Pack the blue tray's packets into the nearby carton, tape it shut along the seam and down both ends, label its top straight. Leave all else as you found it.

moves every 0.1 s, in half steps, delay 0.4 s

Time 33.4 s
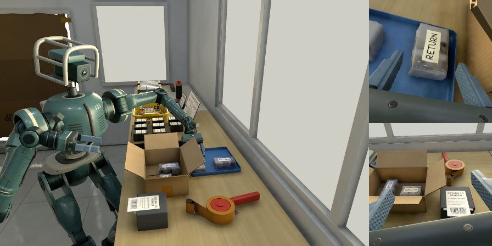C521 R422600454595525521525483405110e331649427 L512659535517554418402500480076e459603635

hold
L500500500
hold
L500500500500500500497
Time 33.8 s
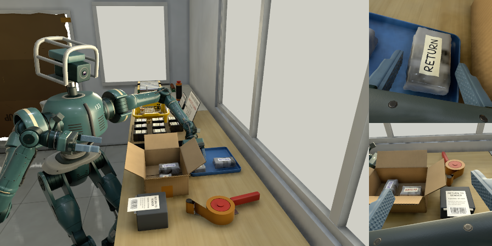C521 R422600454595525521525483405110e331649427 L513663529517554418402500480076e465602630

hold
L500500500500500500497
hold
L500500500500500500497
hold
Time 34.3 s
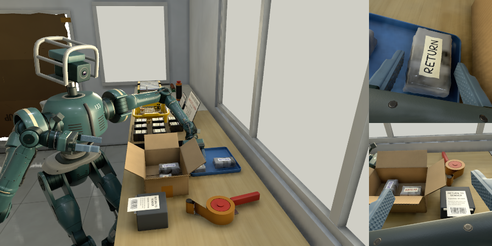C521 R422600454595525521525483405110e331649427 L513663529517554418402500480073e465602630

L500500500500500500497
hold
L500500500500500500497
hold
